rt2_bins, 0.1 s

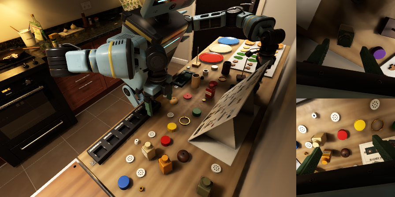R 342 -375 1042, 0 1 -100, 9 100 1, 110. L 605 179 956, 1 -1 -100, -35 94 -1, 68. Base. Camera 641 -755 1479, -53 56 -64, 78 62 -10

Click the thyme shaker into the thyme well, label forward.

0 128 128 128 128 128 128 0 127 127 121 128 128 128 98 128 128 128
